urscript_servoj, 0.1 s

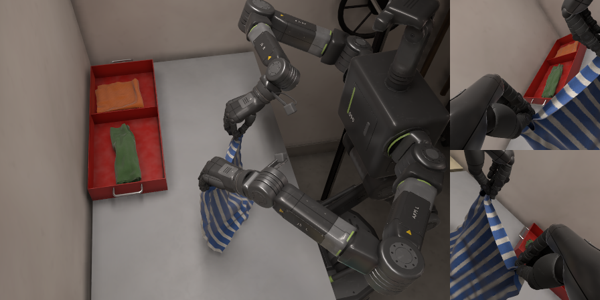R joints 108 28 -84 119 64 -89 82, 443 -25 282, 15 2 -99, 98 14 15, 0, tips 14 42 124, 22 49 125, 3 47 126, -13 47 122, -28 49 109. L joints 104 52 -92 102 98 -37 1, 538 115 283, 24 -29 -93, -60 70 -38, 0, tips 13 -46 122, 22 -51 126, 2 -50 127, -13 -47 121, -28 -49 109. Torso joints 311. Base. Camera 647 752 1234, -13 -60 -79, -98 21 0
servoj([1.8909, 0.4906, -1.4701, 2.0686, 1.1185, -1.5539, 1.4377]) # right
rq_move(255) # right
set_thumb([0.014, 0.042, 0.124]) # right
set_index([0.022, 0.049, 0.125]) # right
set_middle([0.003, 0.047, 0.126]) # right
set_ring([-0.013, 0.047, 0.122]) # right
set_little([-0.028, 0.049, 0.109]) # right
servoj([1.8215, 0.9132, -1.6018, 1.7775, 1.7191, -0.6534, 0.0152]) # left
rq_move(255) # left
set_thumb([0.013, -0.046, 0.122]) # left
set_index([0.022, -0.051, 0.126]) # left
set_middle([0.002, -0.050, 0.127]) # left
set_ring([-0.013, -0.047, 0.121]) # left
set_little([-0.028, -0.049, 0.109]) # left
set_torso([0.311])
set_base([0.000, 0.000, 0.0000])

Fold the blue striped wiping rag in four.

servoj([1.8662, 0.5300, -1.4971, 2.0471, 1.0889, -1.4969, 1.3870]) # right
set_thumb([0.021, 0.079, 0.101]) # right
set_index([0.018, 0.027, 0.114]) # right
set_middle([0.006, 0.035, 0.118]) # right
set_little([-0.028, 0.050, 0.109]) # right
servoj([1.7901, 0.8580, -1.6057, 1.7149, 1.7109, -0.6308, -0.0013]) # left
set_thumb([0.021, -0.079, 0.101]) # left
set_index([0.018, -0.025, 0.114]) # left
set_middle([0.006, -0.036, 0.119]) # left
set_ring([-0.013, -0.047, 0.122]) # left
set_torso([0.312])
set_base([0.000, 0.000, 0.0003])
